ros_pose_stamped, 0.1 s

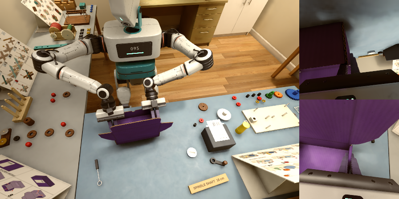R 562 -154 31, 50 3 -86, 6 -100 0, 9. L 561 71 42, 85 5 -53, -6 100 0, 9. Base. Camera 879 -30 771, -58 10 -81, 15 99 1
right_pose: {position: {x: 0.5624, y: -0.1545, z: 0.0308}, orientation: {x: -0.965, y: -0.032, z: -0.261, w: 0.007}}
right_gripper: {position: 0.0093}
left_pose: {position: {x: 0.5611, y: 0.0709, z: 0.0425}, orientation: {x: -0.027, y: 0.874, z: 0.016, w: 0.486}}
left_gripper: {position: 0.0094}
base: {forward: 0.0000, left: 0.0000, turn_left: 0.000}

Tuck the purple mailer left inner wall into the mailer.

right_pose: {position: {x: 0.5624, y: -0.1544, z: 0.0300}, orientation: {x: -0.965, y: -0.036, z: -0.260, w: 0.009}}
right_gripper: {position: 0.0074}
left_pose: {position: {x: 0.5612, y: 0.0719, z: 0.0170}, orientation: {x: -0.031, y: 0.872, z: 0.020, w: 0.488}}
left_gripper: {position: 0.0073}
base: {forward: 0.0000, left: -0.0001, turn_left: 0.000}
